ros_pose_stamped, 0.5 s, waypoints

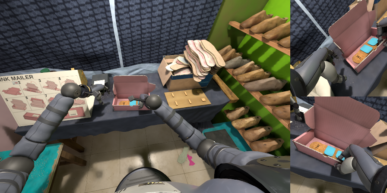R 533 -50 795, 5 30 -95, 99 -16 0, 0, tips 16 36 124, 17 52 125, 7 45 63, -10 42 56, -22 41 51. L 590 152 857, 4 -17 -98, -90 42 -11, 45, tips 15 -6 125, 15 -88 126, 6 -43 74, -10 -40 66, -21 -39 59. Base. Head -10 50. Camera 126 -13 1377, 63 -11 -77, -17 -98 0
right_pose: {position: {x: 0.5330, y: -0.0497, z: 0.7952}, orientation: {x: -0.752, y: -0.641, z: -0.118, w: 0.098}}
right_gripper: {position: 0.0000}
right_thumb: {thumb_x: 0.0155, thumb_y: 0.0364, thumb_z: 0.1237}
right_index: {index_x: 0.0167, index_y: 0.0518, index_z: 0.1250}
right_middle: {middle_x: 0.0066, middle_y: 0.0449, middle_z: 0.0626}
right_ring: {ring_x: -0.0099, ring_y: 0.0424, ring_z: 0.0559}
right_little: {little_x: -0.0219, little_y: 0.0413, little_z: 0.0508}
left_pose: {position: {x: 0.5899, y: 0.1520, z: 0.8569}, orientation: {x: 0.533, y: -0.842, z: 0.083, w: 0.028}}
left_gripper: {position: 0.0450}
left_thumb: {thumb_x: 0.0152, thumb_y: -0.0056, thumb_z: 0.1245}
left_index: {index_x: 0.0149, index_y: -0.0881, index_z: 0.1257}
left_middle: {middle_x: 0.0061, middle_y: -0.0431, middle_z: 0.0737}
left_ring: {ring_x: -0.0097, ring_y: -0.0398, ring_z: 0.0657}
left_little: {little_x: -0.0213, little_y: -0.0387, little_z: 0.0593}
base: {forward: 0.0000, left: 0.0000, turn_left: 0.000}
head: {pan: -0.176, tilt: 0.872}

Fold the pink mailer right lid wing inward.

right_pose: {position: {x: 0.5219, y: -0.0762, z: 0.8449}, orientation: {x: -0.750, y: -0.649, z: -0.098, w: 0.082}}
right_gripper: {position: 0.0304}
right_thumb: {thumb_x: 0.0154, thumb_y: 0.0116, thumb_z: 0.1236}
right_index: {index_x: 0.0152, index_y: 0.0823, index_z: 0.1249}
right_middle: {middle_x: 0.0066, middle_y: 0.0449, middle_z: 0.0679}
right_ring: {ring_x: -0.0099, ring_y: 0.0402, ring_z: 0.0622}
right_little: {little_x: -0.0220, little_y: 0.0402, little_z: 0.0549}
left_pose: {position: {x: 0.5657, y: 0.1393, z: 0.8570}, orientation: {x: 0.568, y: -0.817, z: 0.083, w: 0.063}}
left_gripper: {position: 0.0203}
left_thumb: {thumb_x: 0.0149, thumb_y: -0.0238, thumb_z: 0.1246}
left_index: {index_x: 0.0148, index_y: -0.0740, index_z: 0.1258}
left_middle: {middle_x: 0.0060, middle_y: -0.0430, middle_z: 0.0737}
left_ring: {ring_x: -0.0098, ring_y: -0.0398, ring_z: 0.0657}
left_little: {little_x: -0.0209, little_y: -0.0387, little_z: 0.0599}
